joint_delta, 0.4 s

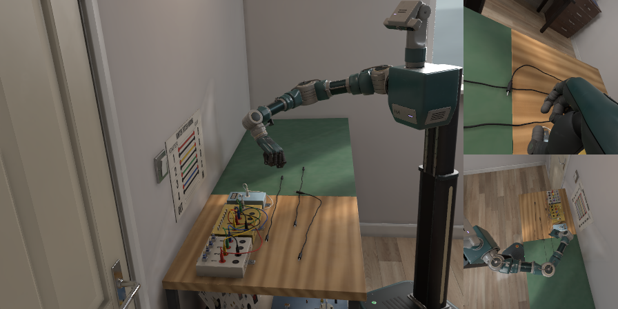R joints 74 49 -83 68 119 -85 -105, 548 -237 119, 7 3 -100, -47 88 -1, 10, tips 18 29 107, 17 65 108, 6 43 74, -10 40 66, -21 39 59. Torso joints 796. Base. Camera 1259 1410 851, -29 -89 -34, -94 33 -8

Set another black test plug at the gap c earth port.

R522452430404464346387501t500500500i500500500m500500500r500500500l500500500 B500500500
